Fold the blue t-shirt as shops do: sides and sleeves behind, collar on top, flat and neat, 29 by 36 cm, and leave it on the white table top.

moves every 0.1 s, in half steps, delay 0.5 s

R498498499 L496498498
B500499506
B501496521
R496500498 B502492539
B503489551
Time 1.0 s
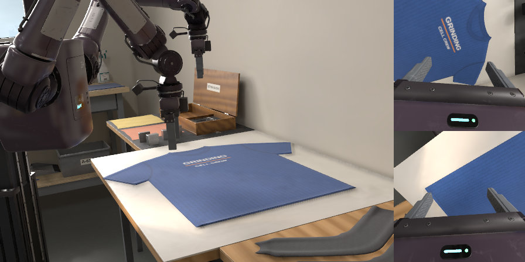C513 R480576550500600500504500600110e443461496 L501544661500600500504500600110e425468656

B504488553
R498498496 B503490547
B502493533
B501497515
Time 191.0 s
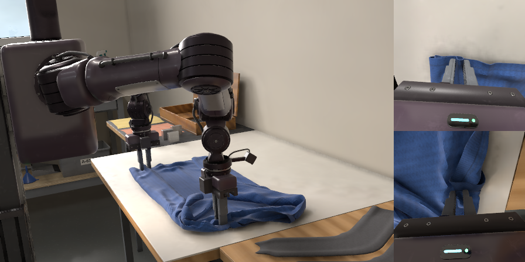C513 R507620513499600500538500407013e502515448 L446620636500600500593500537015e382522657

hold
hold
hold
hold
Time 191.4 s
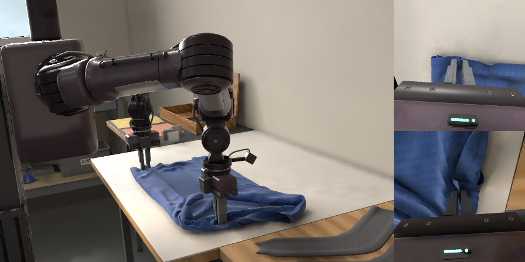C513 R507620513500600500538500407005e502515448 L447620636499600500593501537010e382522657

R499500498500500500508
hold
R500500497 L496500498
hold
R499500496 L496500498
R499500496
R500500494 L495500497
hold
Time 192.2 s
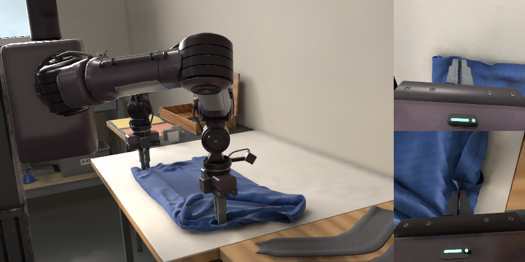C513 R507620513500600500538500407002e502515448 L447620636500600500593500537005e382522657

hold
R500500497 L495500497
hold
R500500494
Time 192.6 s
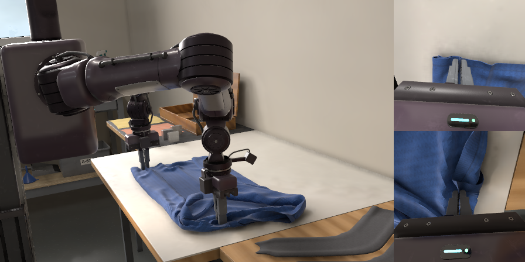C513 R507620512500600500538500407003e502515448 L446620636500600500593500537005e381523657

L497500497
R499500496 L495500497
hold
R499500496
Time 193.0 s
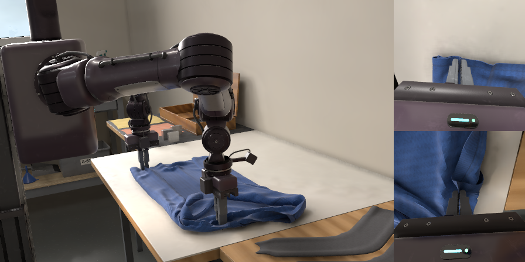C513 R507620512500600500538500407003e502515447 L446620636500600500593500537005e381523656

L497500497
R500500497 L496500498
R502500496 L496500498
L496500498
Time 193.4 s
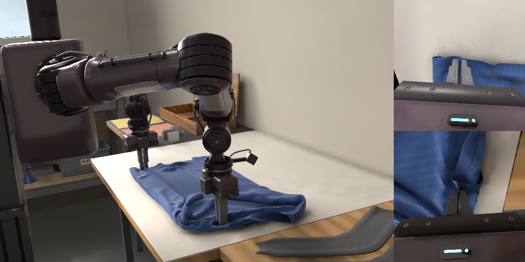C513 R507620511500600500538500407003e502515447 L445620635500600500593500537005e380523656

R499500496
R499500496 L495500497
hold
R499500496
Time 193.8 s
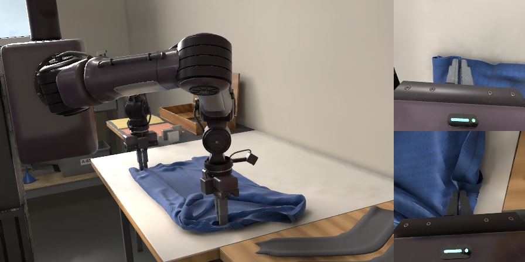C513 R507620511500600500538500407003e501515447 L445620635500600500593500537005e380523656

L497500497
R500500497 L495500497
R502500496
R500500494
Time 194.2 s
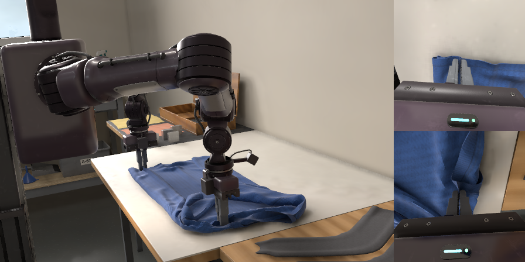C513 R508620510500600500538500407003e501515446 L444620635500600500593500537005e379523656

L496500498
R499500496 L495500497
hold
hold
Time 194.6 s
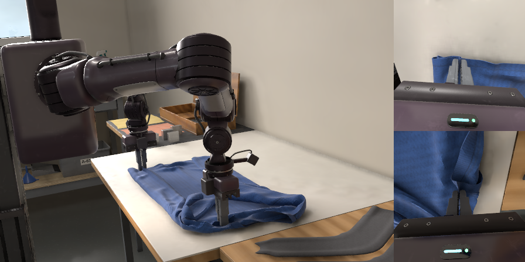C513 R508620510500600500538500407003e501515446 L444620635500600500593500537005e379524656

hold
hold
hold
hold
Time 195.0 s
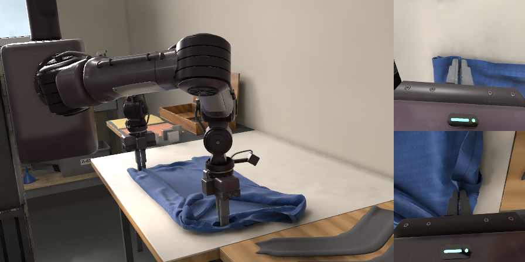C513 R508620510500600500538500407003e501515445 L443620635500600500593500537005e378524656

R499490498504500502490 L498496501
R499482498508500503500 L498490504
R498476501511502504500 L500486506
R498474501512502505500 L501484507
R498476501512500505500 L501484510
R497480500514500504500 L499488514
R497484500514500504500 L499492517499500498500
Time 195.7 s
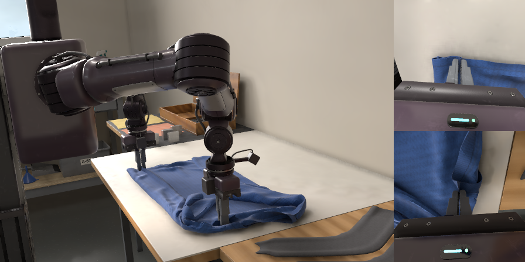C513 R508618509499600502538502407002e500515444 L443619635500600500593500537005e378524656

R499486498514500507500 L499494520
R497488497514500507500 L498496525
R496490495515500505500 L498498528
R496492495515500505500 L500498530
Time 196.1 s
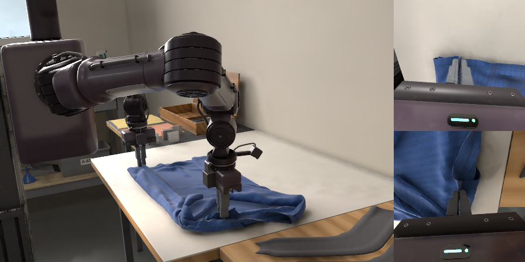C513 R508613510496599511537512408002e496515437 L443616637500600500593500537005e376524656

R495494494514500507500 L500498530
R496496493512500505500 L498498528
R496496493514500504500 L497498527
R495502491514500507500 L498498525
